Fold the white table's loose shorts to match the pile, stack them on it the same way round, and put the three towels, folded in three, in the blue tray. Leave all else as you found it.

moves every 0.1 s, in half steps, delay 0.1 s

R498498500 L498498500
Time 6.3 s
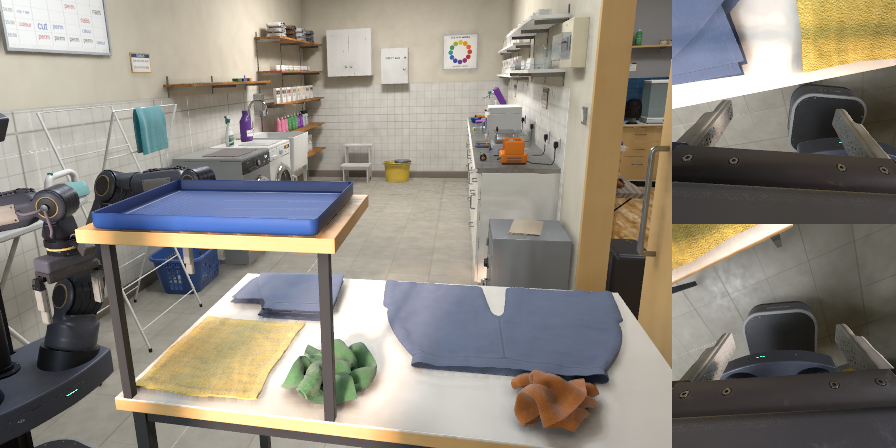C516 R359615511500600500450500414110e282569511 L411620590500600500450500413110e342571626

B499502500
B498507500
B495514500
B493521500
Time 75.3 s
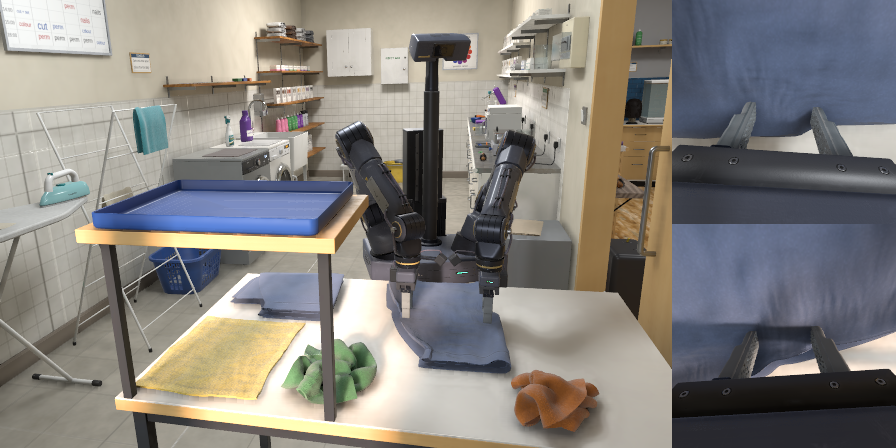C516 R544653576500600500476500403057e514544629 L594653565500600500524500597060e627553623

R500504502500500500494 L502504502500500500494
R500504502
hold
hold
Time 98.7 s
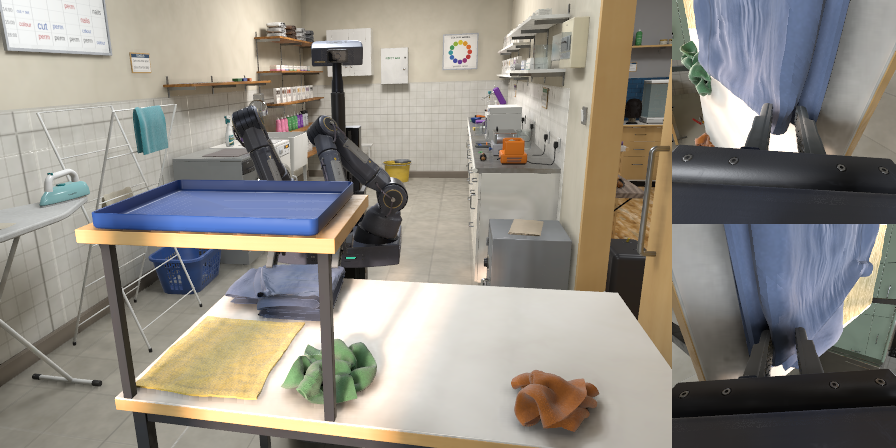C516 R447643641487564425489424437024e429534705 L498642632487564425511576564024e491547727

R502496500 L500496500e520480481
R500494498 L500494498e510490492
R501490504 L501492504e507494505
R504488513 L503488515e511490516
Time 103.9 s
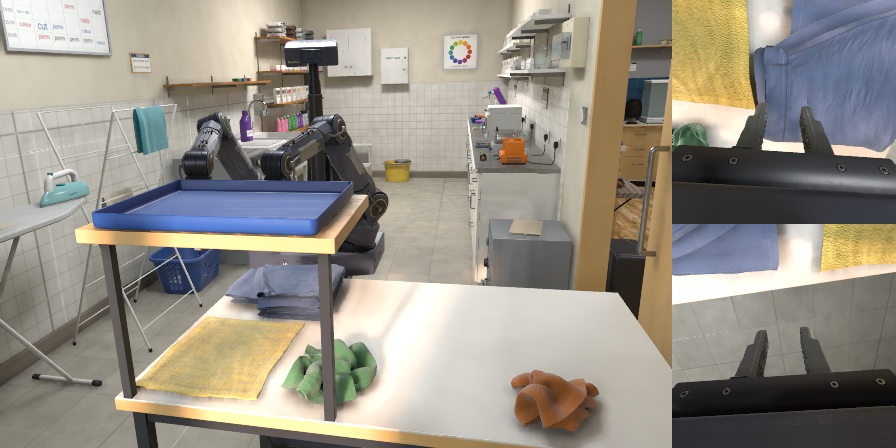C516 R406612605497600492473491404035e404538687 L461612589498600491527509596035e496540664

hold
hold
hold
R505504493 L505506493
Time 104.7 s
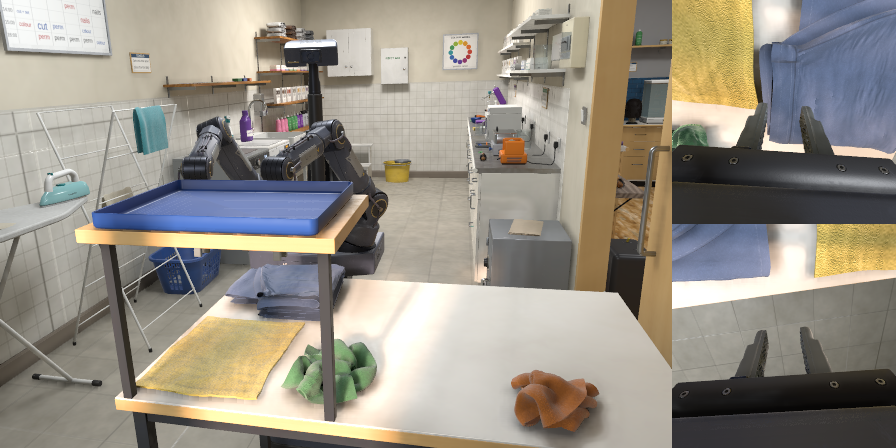C516 R407616599498600493473493404035e405541681 L462616584498600494527507596035e495543659

R517530452 L517532454504498499500
R517530452502498500500 L516532456
R517530452502498498500 L516530456502498500500
R517528452502498498500 L516530456504498501500
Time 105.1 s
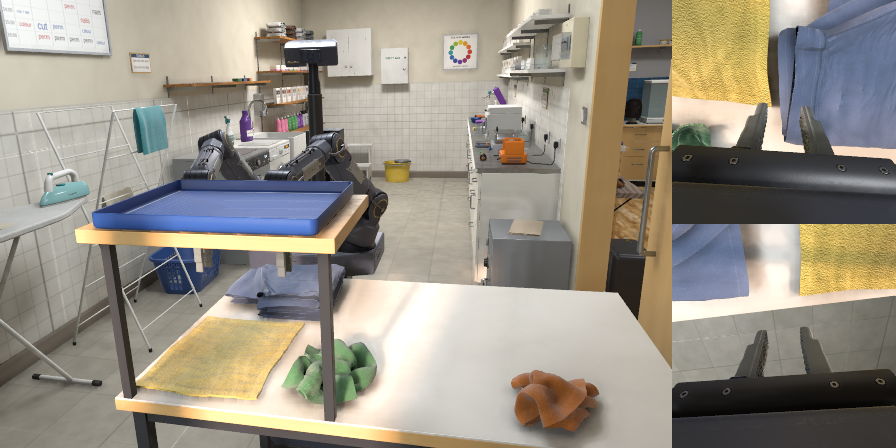C516 R410623588499600496475496403035e408550670 L465623574499600496526504597035e495552650

R515530452504498499500 L516532456
R515532452 L516534456502498498500
R514536458502500500500 L513536462502498498500
R512544468502500500500 L511544472
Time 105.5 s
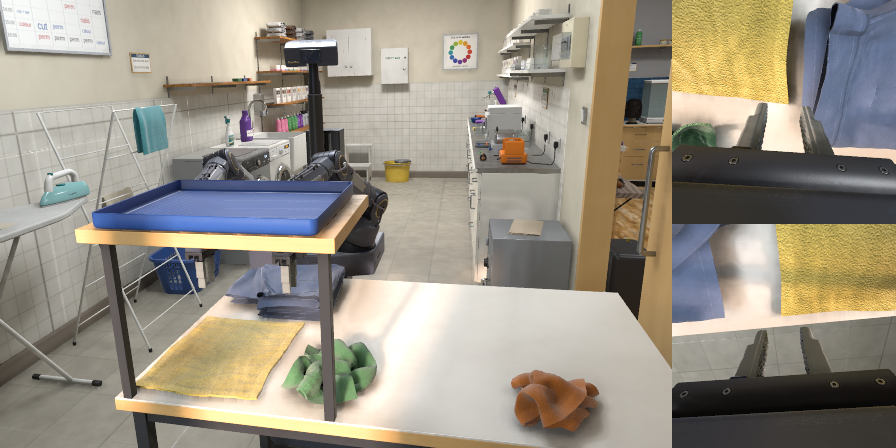C516 R413630578500600499475499403035e413564658 L469630564500600499524501597035e495564640

R508550477 L510550481502500500500
R504556489 L506556491
R501558496 L500556498
R500558502 L500556502
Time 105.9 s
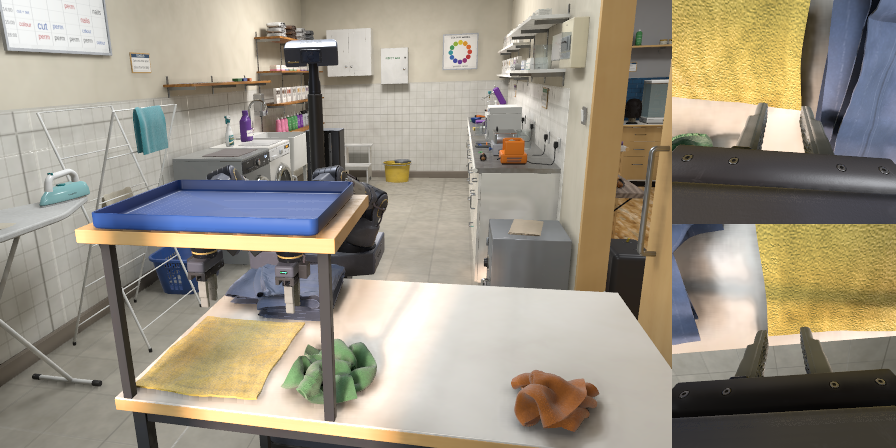C516 R415641573500600500476500403035e416575652 L470642560500600500524500597035e496574634

R500558502 L501556504
R500548502 L502546502
R502532502 L500530502
R501516504 L502516502
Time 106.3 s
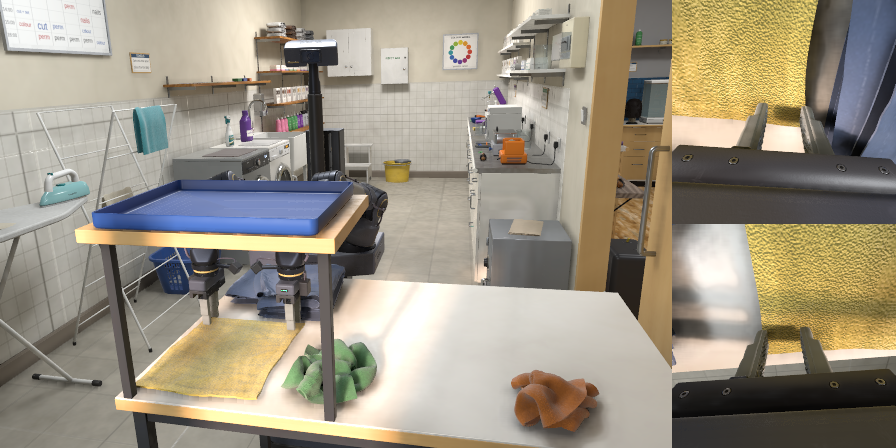C516 R415653573500600500475500403035e415579650 L470653560500600500524500597035e495578633

R501506504500498500497 L502504502498500500497
L502504502500500500509
hold
R501506504500500498509
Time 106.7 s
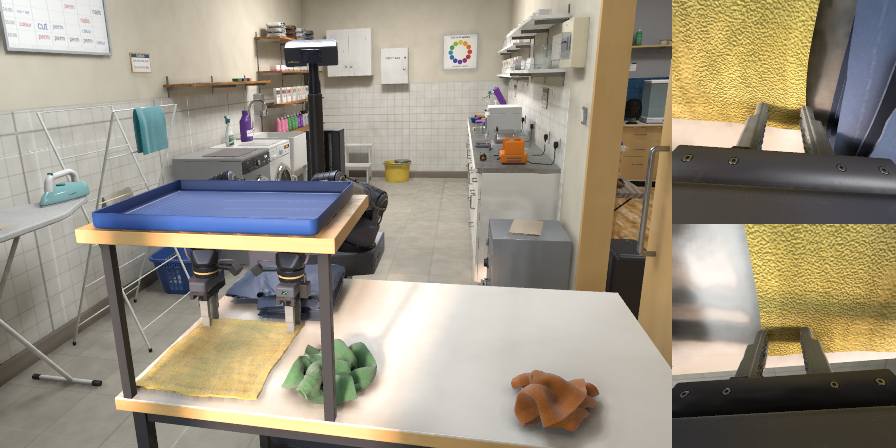C516 R415653573499600499476499403035e415579650 L470653560500600500524500597033e495578633

hold
R501506504502500500500
hold
hold
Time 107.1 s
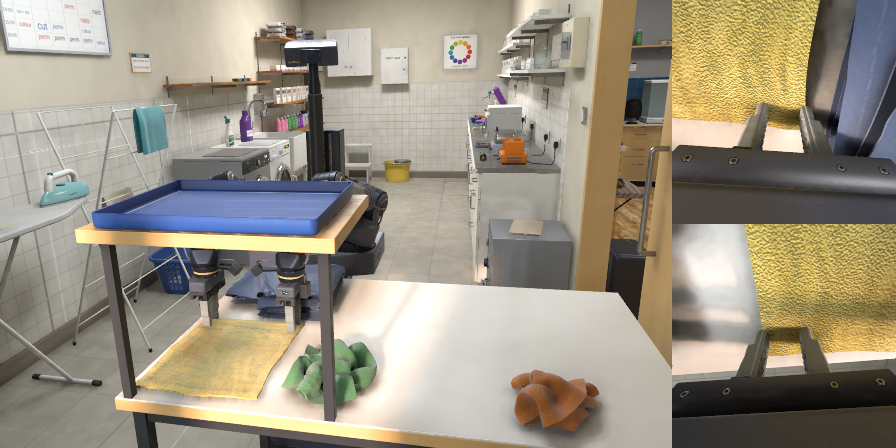C516 R415653573500600500476499403033e415579650 L470653560500600500524500597034e495578633

R501506504500500500497 L502502502500500500497
hold
R501506504502500498497 L501502504500500500497
R501506504502500498497
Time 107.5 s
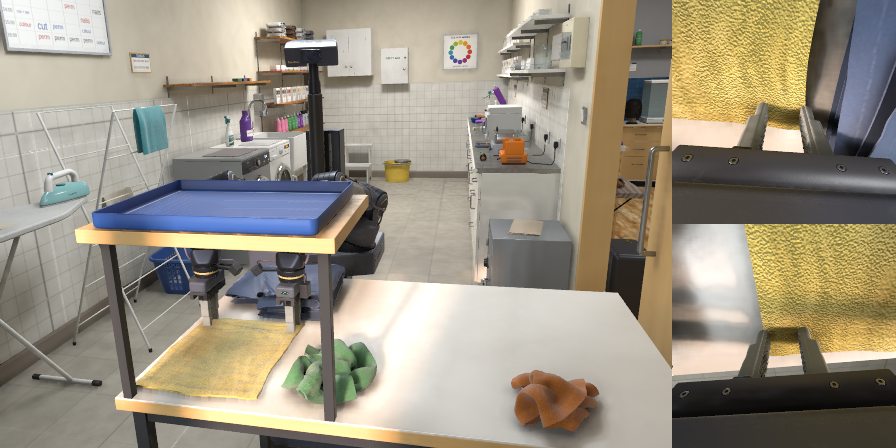C516 R415653573500600499476499403031e415579650 L470653560499600500524501597033e495578633

L502502502500500498497
R501506504500500500497
L502502502500500500497
L502502502500500500497
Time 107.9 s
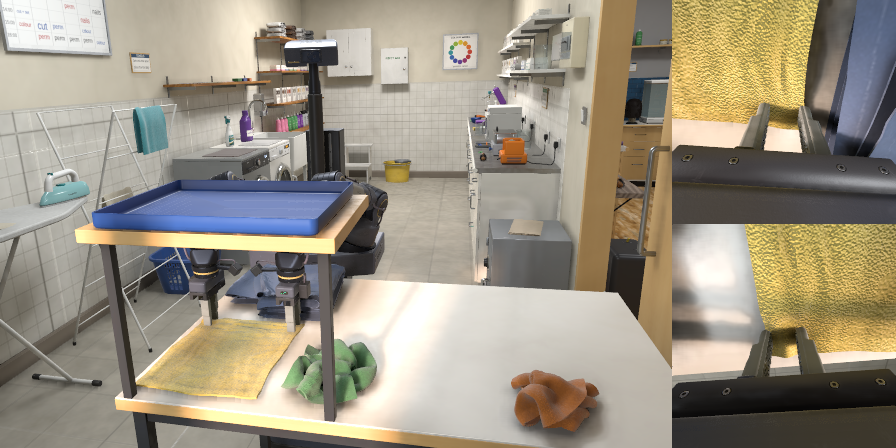C516 R415653573500600499476499403025e415580650 L470653560500600500524500597031e495578633

hold
L502502502500500500497
hold
R501506504502500500503
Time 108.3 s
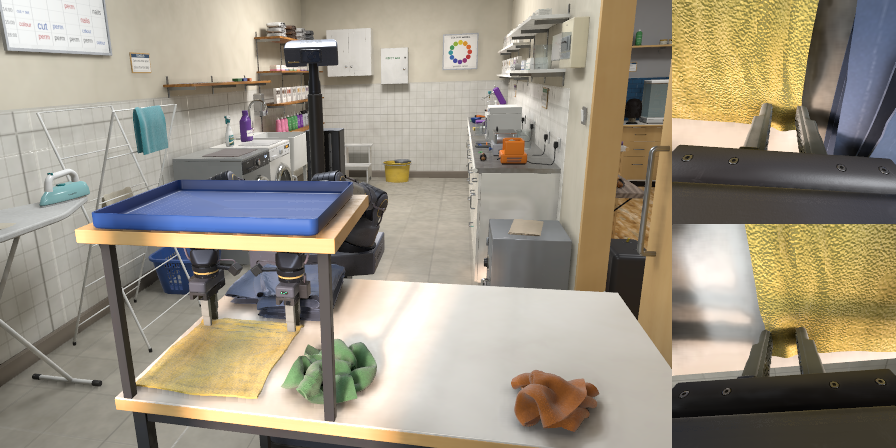C516 R415653573500600499476499403025e415579650 L470653560500600499524501597025e495578633

hold
R501506504502500500497 L501504504502500500497
R501506504500500500497 L501504504502500500497
L502502502500500500497
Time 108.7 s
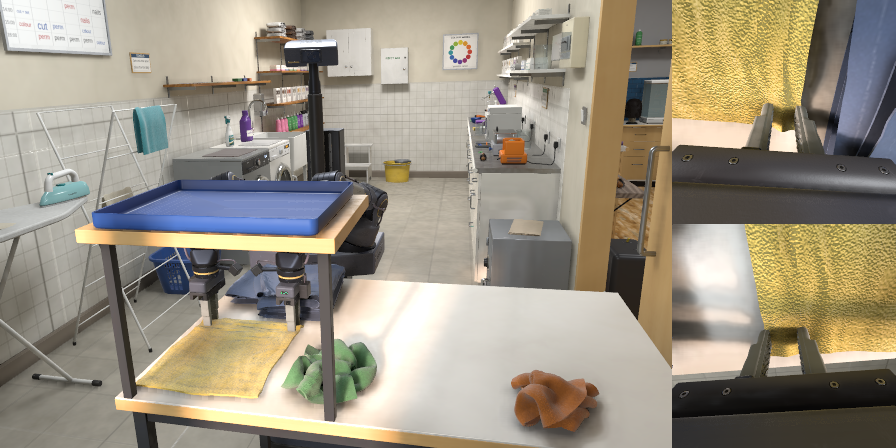C516 R415653573500600500476500403028e415580650 L470653560499600500524500597023e495578633

R501506504500500500497
R501506504502500498497
R501506504502498498497
hold
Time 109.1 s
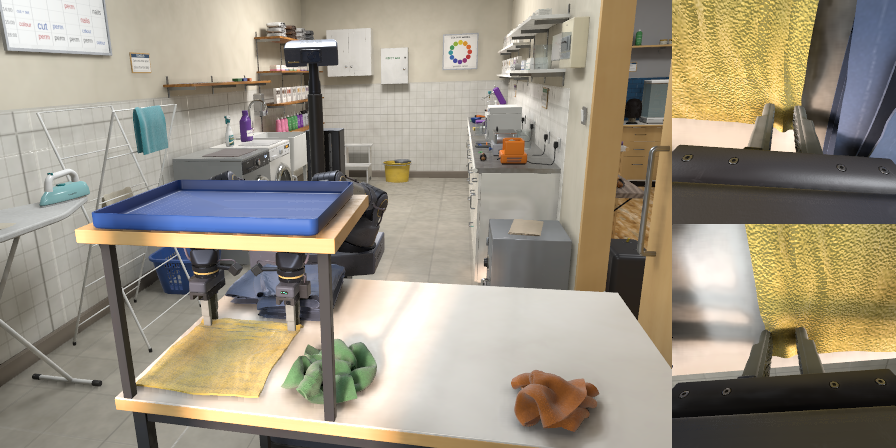C516 R415653573500600500476500403025e415580650 L470653560499600499524501597020e495578633

R501506504500500500500 L503504505
hold
hold
hold
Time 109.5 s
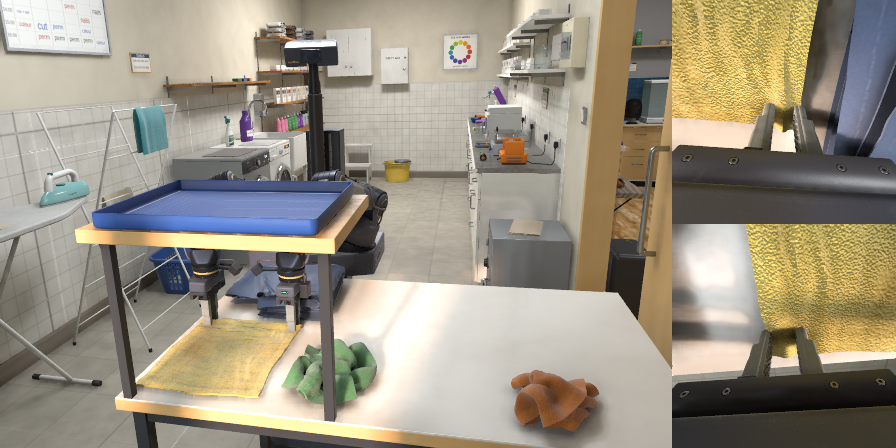C516 R415653573500600499476499403025e415579650 L470653560499600499524501597020e495578633

R501506504502500500497
hold
hold
R501506504500500500497 L501504504502498498497
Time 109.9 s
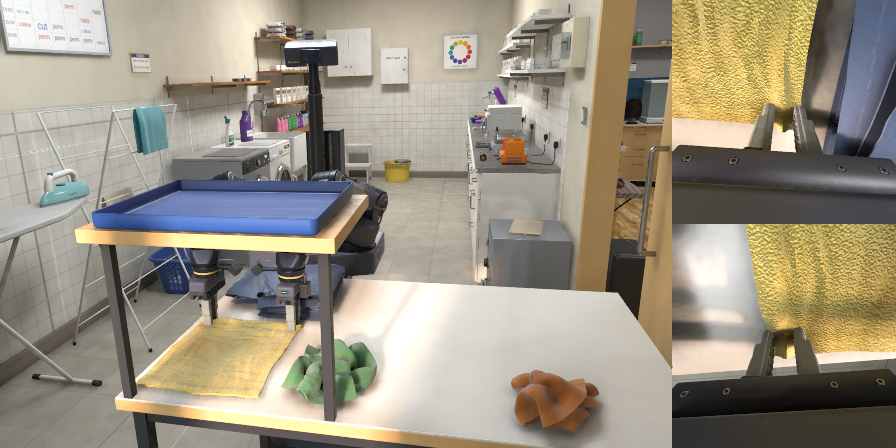C516 R415653573500600500476500403020e415580650 L470653560499600499524501597020e495577633

R501506504500500500497 L501504504502498498497
R501506504502500500497
L504504503500500500497
R501506504502500500497 L504504503
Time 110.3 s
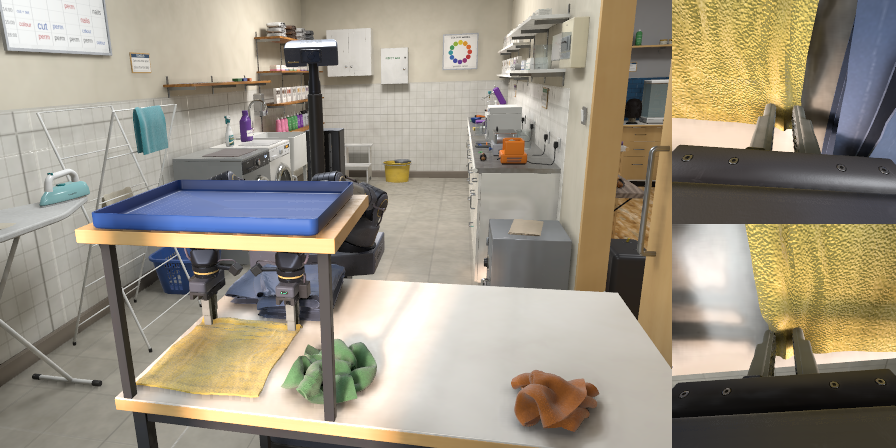C516 R415653573500600499476499403018e415579650 L470653560500600500524501597016e495578633

R501506504500500500497 L504504503500500498497
R501506504500500500497
hold
hold
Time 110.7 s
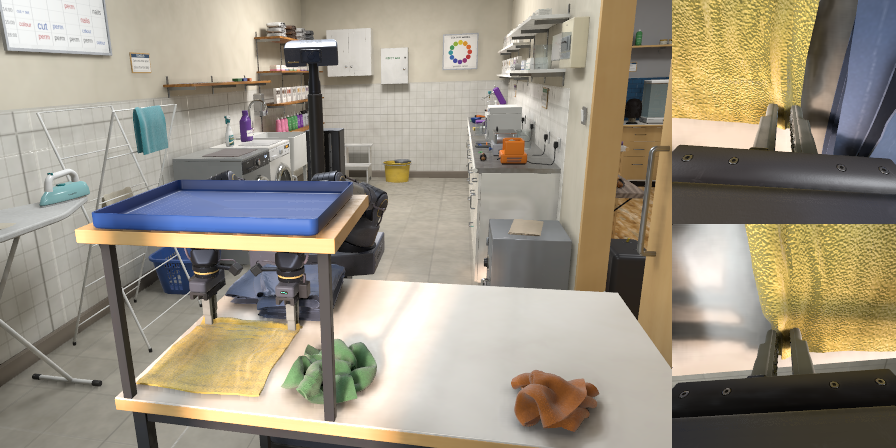C516 R415653573500600499475499403013e415579650 L470653560500600499524501597013e495578633

hold
R501506506502498498497 L504504503502500500497
L504504503502500500497
R501506504502500500497 L503504505500500500497
hold
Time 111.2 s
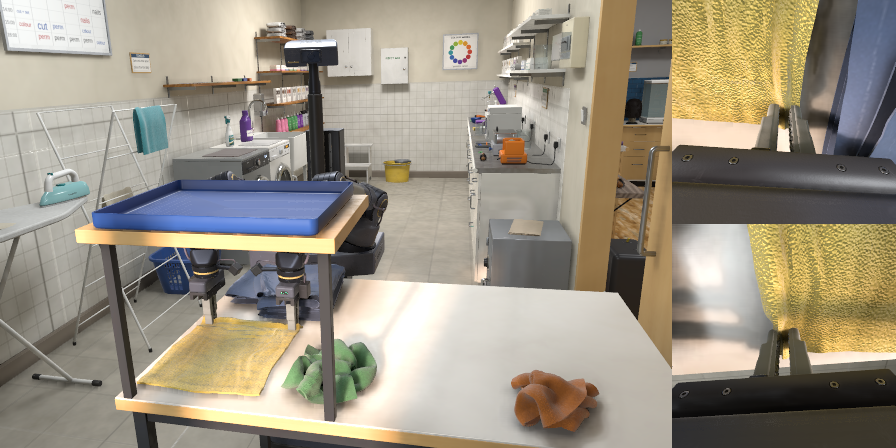C516 R415653573500600499476499403006e415579650 L470653560499600500524500597006e495578633

R499506506502500500503 L504504503500500498500
hold
R499506504500500500497 L504504503500500498497
hold
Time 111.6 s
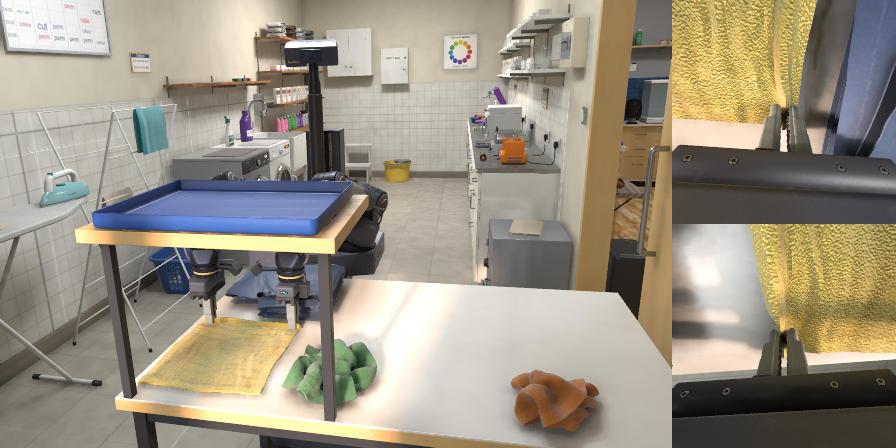C516 R415653573500600500476500403007e415580650 L470653560499600500524501597004e495578633

R499506504502500500497
hold
hold
L504504503500500500506
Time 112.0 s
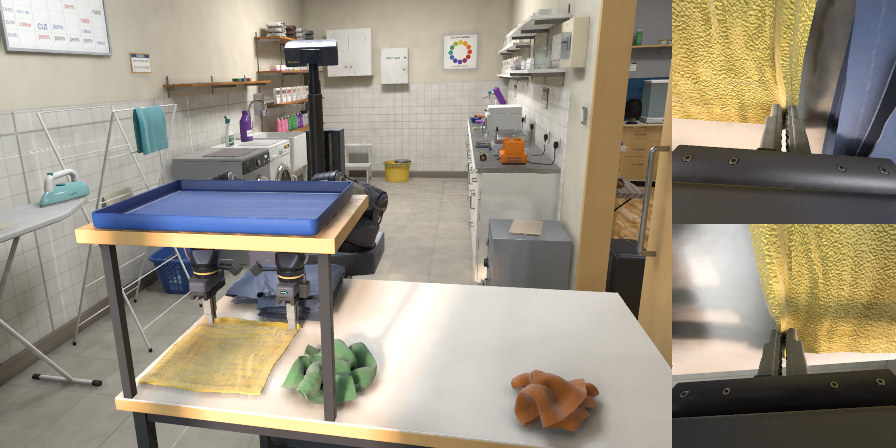C516 R415653573500600500476500403004e415580650 L470653560500600499524501597004e495578633

hold
hold
R499506506500500500506
hold
